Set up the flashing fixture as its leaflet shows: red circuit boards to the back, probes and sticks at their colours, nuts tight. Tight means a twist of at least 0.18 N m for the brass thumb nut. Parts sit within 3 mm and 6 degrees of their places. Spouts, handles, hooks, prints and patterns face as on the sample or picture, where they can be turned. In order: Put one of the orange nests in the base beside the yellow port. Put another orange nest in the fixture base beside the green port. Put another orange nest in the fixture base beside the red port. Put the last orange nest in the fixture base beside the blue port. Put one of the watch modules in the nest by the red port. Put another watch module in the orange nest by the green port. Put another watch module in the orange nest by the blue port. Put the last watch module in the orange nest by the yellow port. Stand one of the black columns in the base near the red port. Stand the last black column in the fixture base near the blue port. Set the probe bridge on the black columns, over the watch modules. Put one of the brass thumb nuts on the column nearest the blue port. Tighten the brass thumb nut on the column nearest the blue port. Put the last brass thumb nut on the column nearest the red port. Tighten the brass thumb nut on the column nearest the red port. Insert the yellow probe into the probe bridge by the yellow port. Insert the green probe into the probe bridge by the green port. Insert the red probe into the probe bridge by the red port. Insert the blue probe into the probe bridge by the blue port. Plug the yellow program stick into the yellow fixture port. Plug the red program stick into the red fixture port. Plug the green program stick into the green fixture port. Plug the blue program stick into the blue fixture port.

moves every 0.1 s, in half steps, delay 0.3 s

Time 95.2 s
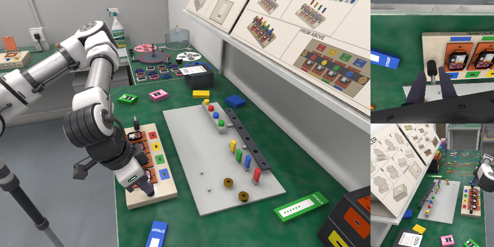C536 R474612340530594517449500586025e435546417

R552492536484484489513
R570494551478476488500
R582496564472468487500
R591498570468464486500
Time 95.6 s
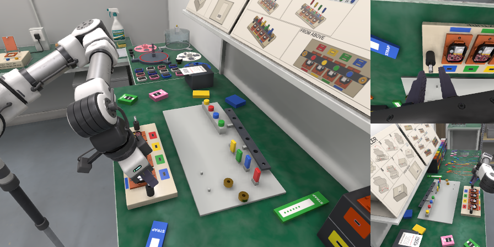C536 R479609344533593514444507583025e430548422

R594500574466462486500
R594502576466462488500
R594502576465462490500
R596504575465462492500e493560515
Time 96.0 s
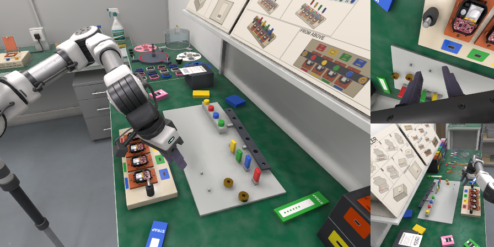C536 R497608358540591503428530563038e423557431

R594508574464462495500
R594512574464462499500
R587516569469464502500
R576522561476468508500
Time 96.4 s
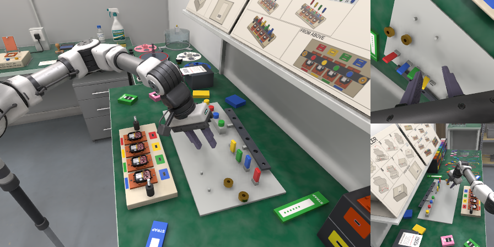C536 R518609374547588492417547529038e421569435

R560524548484474511500
R545520533492482511500
R525512519497488508500
R511504506
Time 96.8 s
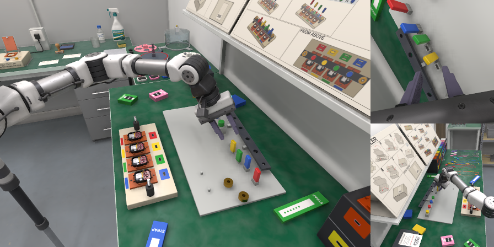C536 R536613389546587485411546497038e427575430

R502500500
hold
hold
R511498508500496500500
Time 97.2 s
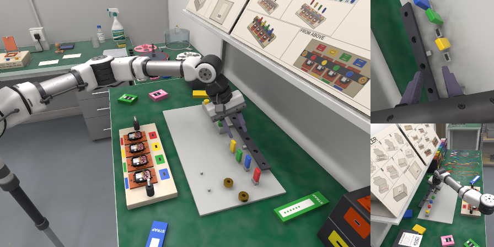C536 R540615393543589486410542489038e430575428

R521498516500492500500
R521502516502490500500
R516506513504488503500
R508512512507490507500
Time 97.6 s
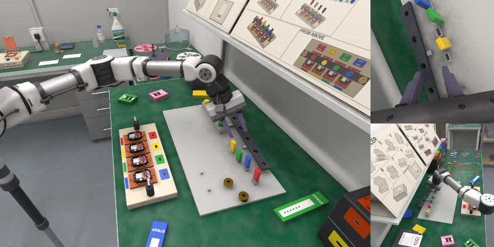C536 R542615394544589487410542487038e431575427

R504518509508494512500
R507518507511496520500
R509512506512496525500
R508506503511496526500
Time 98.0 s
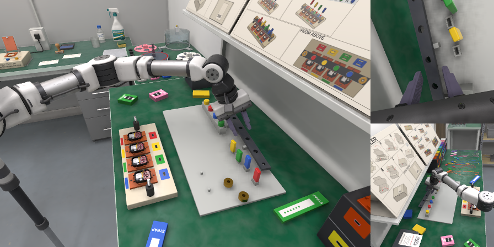C536 R545617397541591493410539482038e435573423

R506504503509496526500
R504504503506498521500
R502506500503498515500
R502508500
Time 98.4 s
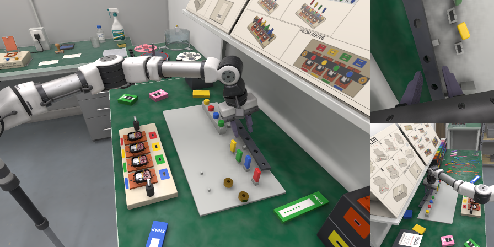C536 R546619398523597501404523482038e446570410

R502512500502500502500
R500510500
hold
hold
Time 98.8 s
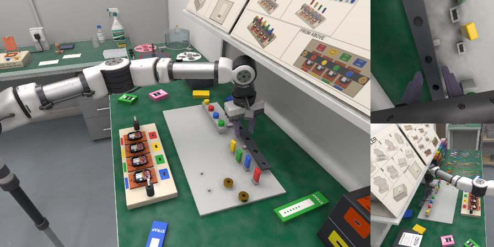C536 R547621398514599503403515481038e449570404

R500500502500500500483
hold
hold
hold
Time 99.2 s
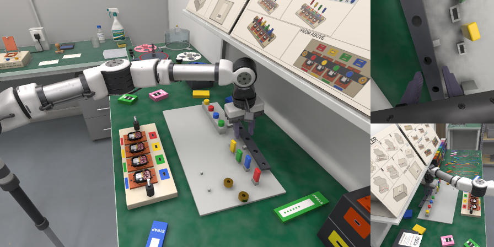C536 R547622398514599503403514481038e449570404

hold
hold
hold
R500500498500500500504
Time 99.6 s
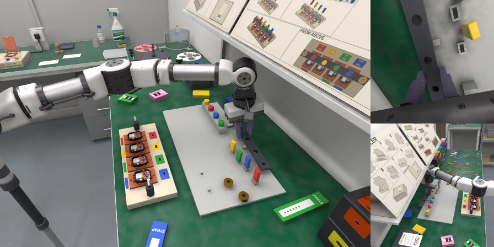C536 R547622398514599503403514481028e449570404

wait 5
R500494500
R500488500499500496500
R500486502498498487500
R498488502498498479500
R494486501497498473500
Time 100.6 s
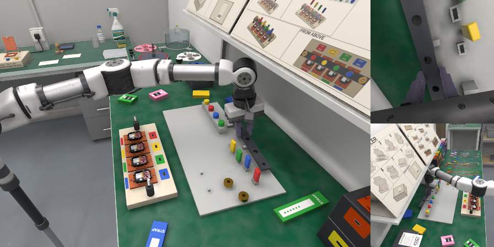C536 R547622398514599503403514481028e449570405

R490482498496498469500
R486472497498498467500
R480460496499498471500
R467446492502498478500
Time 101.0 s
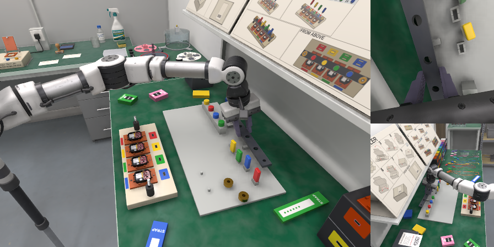C536 R546619398530595502407530479028e439570419

R452438487506500487500
R430442481509500498500
R409454475507500507500e454466528
R390468470504500513500
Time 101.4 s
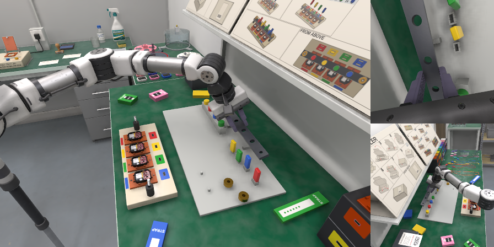C536 R540609397549587504415548478028e428566429

R380476466501498518500
R376484465496496522500
R374490465496494522500
R374496465496494524500
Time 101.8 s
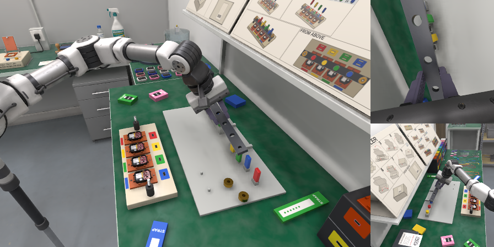C536 R519600391544589508413545480028e417558435

R374498465496496524500
R377502463494496523500
R380506466494494523500
R400516471496496520500
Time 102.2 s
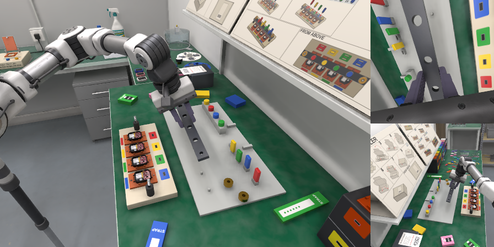C536 R492599383530595507408531476028e407554439

R423524478497498516500
R452530485498498512500
R477530492
R492520497
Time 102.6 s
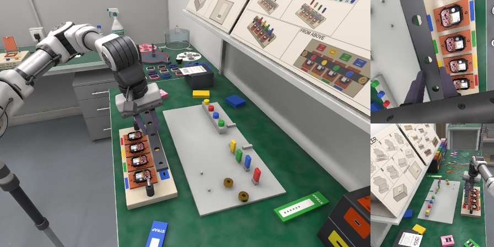C536 R469601377516599505405517472028e401553442

hold
hold
hold
R500504500
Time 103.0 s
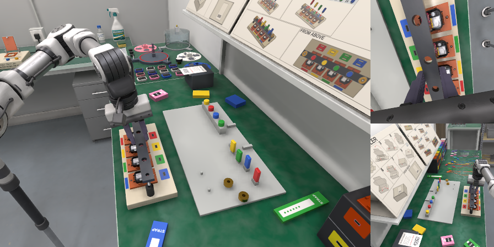C536 R464606375513599504405513471028e401554442

R502510500502500500500
R502510500
R500508498
R498510498
R500514500
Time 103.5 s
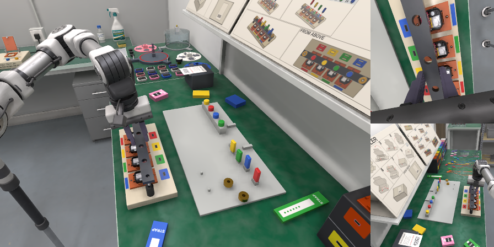C536 R465608375512599505405513472028e401555442

R500522500e504518503
R500524500
R500518500
R500508500
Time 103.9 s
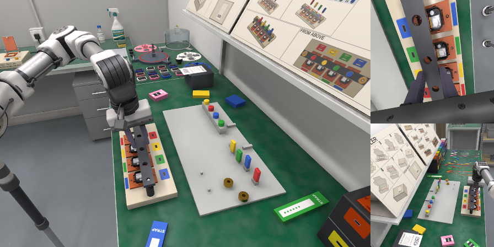C536 R465611375512599505405513472028e402557442

R498502500
hold
hold
hold
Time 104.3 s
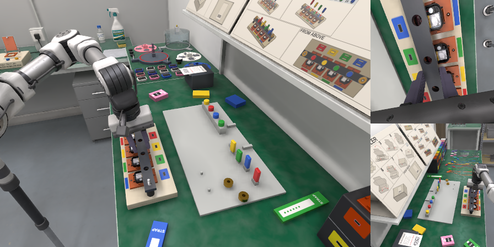C536 R465614375512599505405513472028e402559443

R500502500500500502510
hold
hold
hold
hold
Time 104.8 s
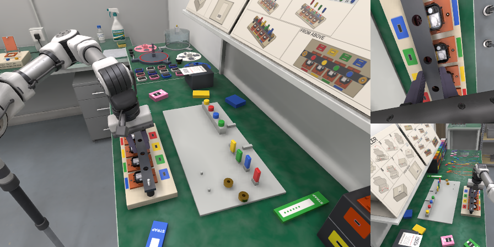C536 R464614375512599505405513472028e402559443

hold
R500492498
R498478498
R498468498500498500500
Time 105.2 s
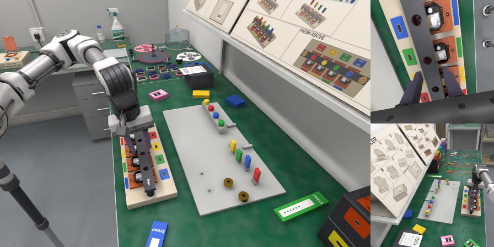C536 R464615375512599505405513472038e402559443

R503462496500496500500
R516464491500492500500
R534472482498486502500
R558486472495478503500
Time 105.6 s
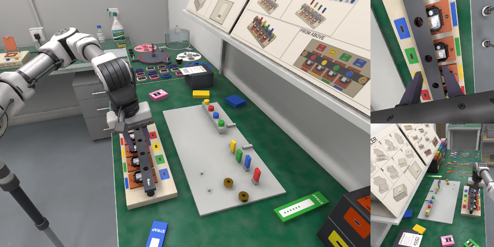C536 R464610374512599505405513471038e402555442

R584500465495470503500
R601510460495464503497
R610516455493462503500
R613520451493460503500
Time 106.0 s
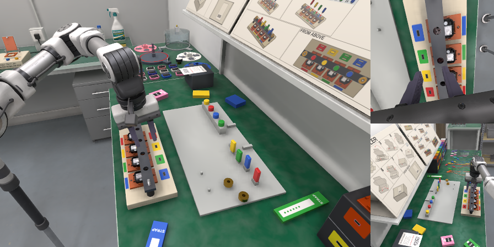C536 R474605370509599504410510458038e414552435

R615524452495460503500
R608524457495462503500
R597524461498464502500
R579520468498470502500
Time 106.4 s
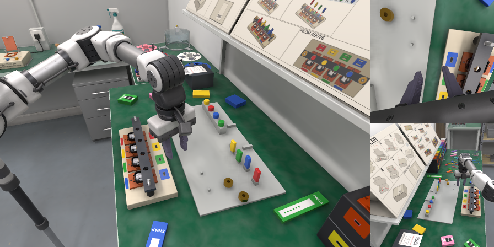C536 R498608360504600502425505434035e434554420

R557516476498480500500
R535512488500488500500
hold
R502502500
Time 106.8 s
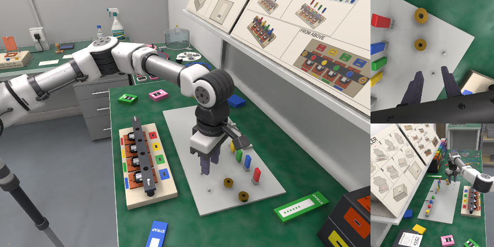C536 R517613352501600500443501418035e446557406

hold
hold
R511504496498496500500
R520508493498494500500
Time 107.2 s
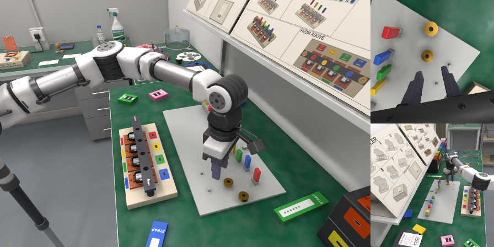C536 R520614351501600501446501416035e447558404

R526514491500492500500
R526520489500490500500
R520528491500492502500
R509532496
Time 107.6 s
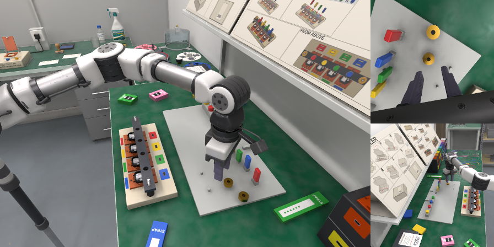C536 R522615350501600500449500414035e449559401

R502528498
R500522500
R500514500
hold
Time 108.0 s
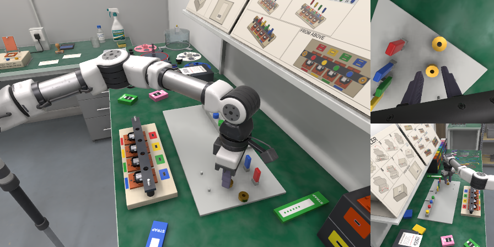C536 R526621349500600500453500412035e451563398

hold
R500498500500500500479
hold
R500500500
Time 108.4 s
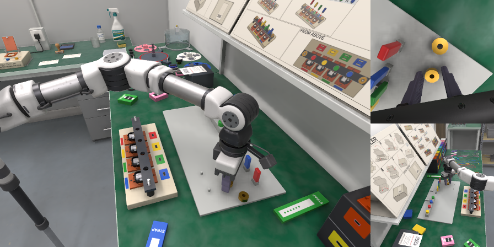C536 R526623349500600500453500412035e452563399

hold
hold
hold
R500488500
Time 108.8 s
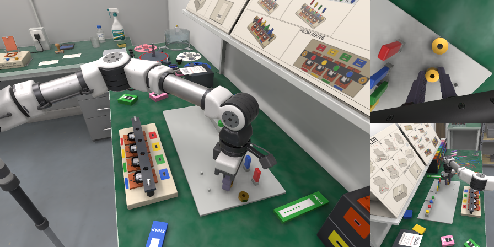C536 R526623349500600500453500412024e452563399

R496474499500498500500
R480460496500490500500
R462452495500480500500
R439448491500466500500
R417452489500454500500
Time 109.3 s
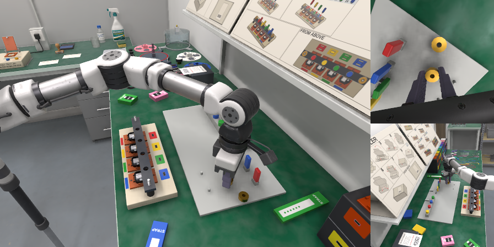C536 R524618348500600500456500410024e451561400

R403456486500448500500
R395456483498444502500
R393460483498440502500
R393464483498442502500e461476536
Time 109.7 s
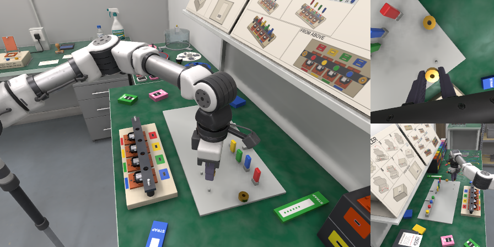C536 R508608346501600500485500401024e443551408

R403472484500448502500e472498533
R417482487499454504500e475494526
R439498491500466502500e481490515
R457512492498476502500e486496512
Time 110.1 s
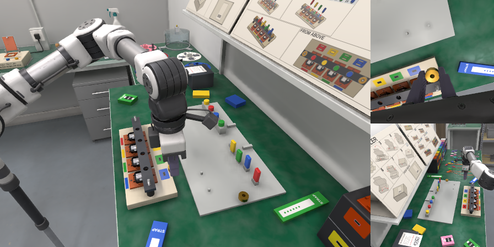C536 R485600342501600500527500404024e434546416

R474524495498486502500
R488528498500494500500
R496518499500498500500
R500506500
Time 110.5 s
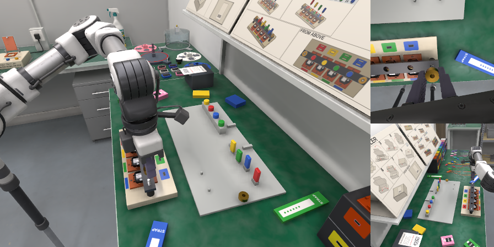C536 R475602341500600499545499411024e431545419

hold
hold
hold
hold
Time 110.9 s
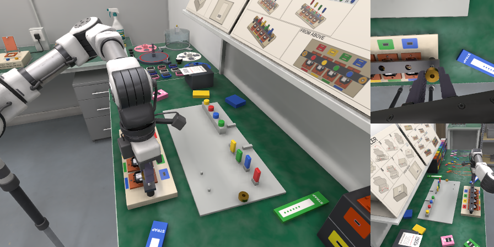C536 R475604341500600499546499411024e431545419

R500506500502500500500
R500514500
R500514500
R502512500
R500512500
R500516500
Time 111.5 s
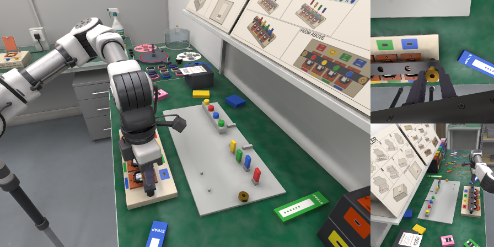C536 R475607341500600500546500411024e432546419

R500514500
R500508500
hold
hold
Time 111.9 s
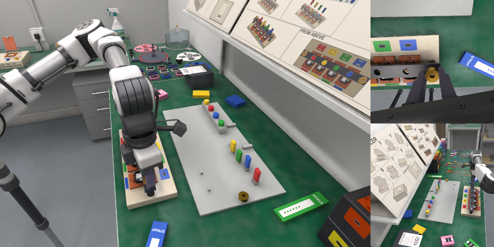C536 R475609341500600500546500411024e432547419

R500504500500546500500
R498504500500592500500
R498504500502610500500
R498504500502610500500
R498504500500610500500
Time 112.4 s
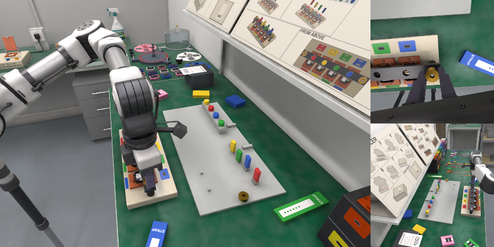C536 R475609341500600500525500403024e433550420

R498504500500612500500e510538502
R498504500502612500500
R498504500502612500500
R498504500502612500500
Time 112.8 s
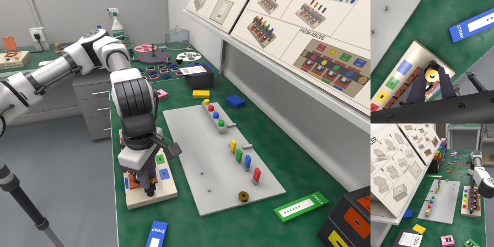C536 R475610341501600500447500415023e434557421

R498504500500612498500
R498504500500612498500
R498504500502612500500e506530501
R498504500502612500500
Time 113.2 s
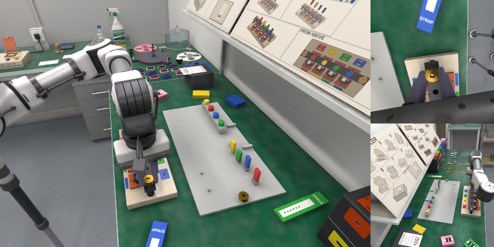C536 R475610341501600499402500482023e436562421

R498504500500610500500e500504500
R498504500500610500500e495488503
R498504500500612500500
R498504500500612500500
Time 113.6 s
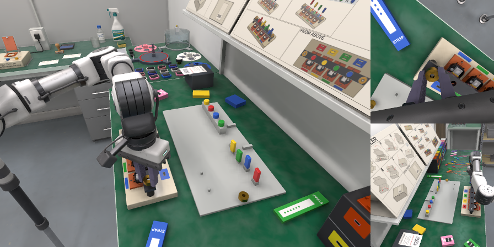C536 R475610341500600499421501561023e436566421

R498504500500612498500e500500498
R498504500500612498500e498488498
R498504500502612500500
R498504500502612500500
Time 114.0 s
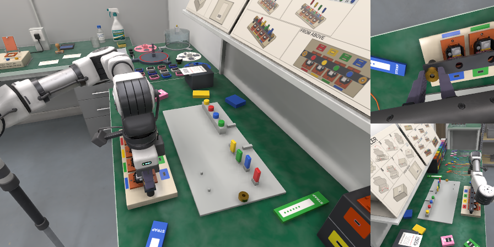C536 R475610341500600499490501600023e436566421

R498504500500604500510
R500504500500566500500
hold
hold
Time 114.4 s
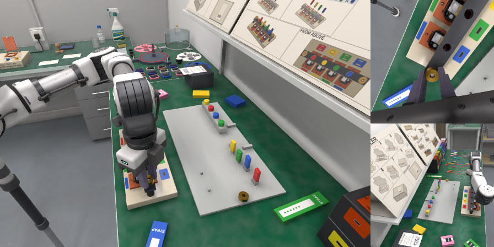C536 R475610341500600499567501575023e437568421

hold
hold
R500500500500454500500
R500500500502406500500
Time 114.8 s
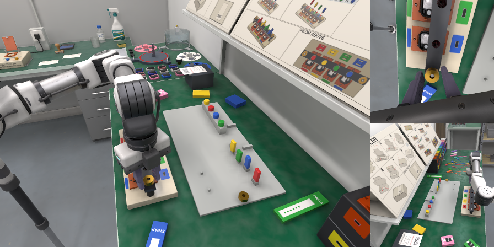C536 R475610341499600499580501561033e437568421

R500498500502388500500
R500500500500388500500
R500500502500388500500
R500500502500388500500
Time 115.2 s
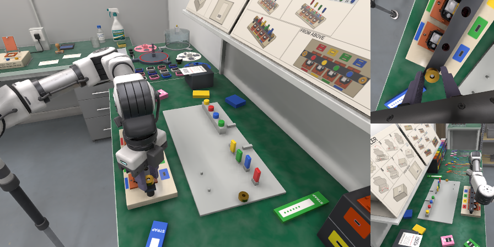C536 R475610341500600500536500593033e437565421

R500498500500388500500
R500500500500388500500
R500500500500386498500
R500500500500386498500
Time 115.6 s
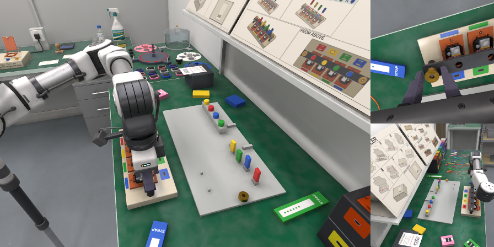C536 R475610341499600500455500589033e435559421

R500498500500388500500
R500498500498388500500
R500500502498388500500
R500500500500388500500
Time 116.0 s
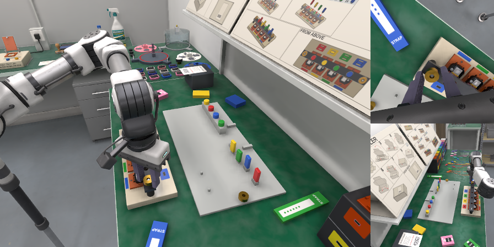C536 R475610341500600501403500525033e434552420

R500500500500388500500e498492498
R500500500500386498500e500498500
R500500500500386498500e500498500
R500500500500388500500e502504500
